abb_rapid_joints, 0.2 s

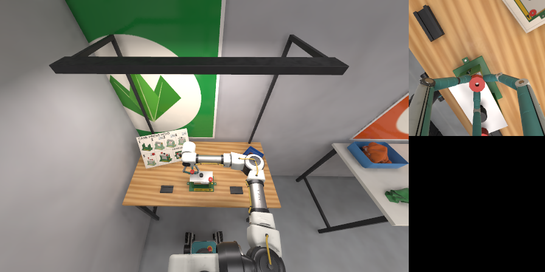R joints 89 14 -93 100 88 -87 145, 532 79 162, 0 0 -100, 51 -86 0, 27, tips 0 -20 199, 18 11 199, -17 10 199. Torso joints 445. Base. Camera 59 -7 1118, 66 -1 -76, -2 -100 0
MoveAbsJ [88.8,14.0,-92.8,99.6,87.9,-87.4,144.8], vmax, fine, tool0;
g_MoveTo 27.3;
Set_thumb [0.0,-19.7,198.6];
Set_index [17.8,10.7,199.5];
Set_middle [-17.0,10.0,198.9];
Set_torso [445.3];
Set_base [0.0,0.0,0.0];

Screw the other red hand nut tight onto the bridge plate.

MoveAbsJ [88.2,14.1,-92.2,99.5,87.2,-87.9,166.3], vmax, fine, tool0;
g_MoveTo 13.9;
Set_thumb [0.0,-18.2,198.1];
Set_index [15.9,8.6,198.5];
Set_middle [-15.0,8.5,197.9];
Set_base [-0.1,0.0,0.0];
